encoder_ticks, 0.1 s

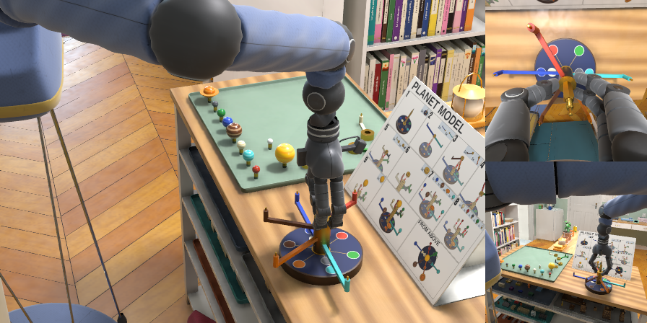R joints 104 59 -124 114 -68 -4 -130, 656 -425 109, 2 -4 -100, 3 -100 4, 22, tips 0 -23 176, 15 23 178, -15 20 177. Torso joints 774. Base. Camera 273 -1669 1047, 15 83 -53, 98 -18 -1
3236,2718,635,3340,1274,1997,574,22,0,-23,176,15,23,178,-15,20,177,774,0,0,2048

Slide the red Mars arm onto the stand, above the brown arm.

3235,2719,635,3341,1273,1996,574,24,0,-25,176,15,25,178,-15,22,177,774,0,0,2048
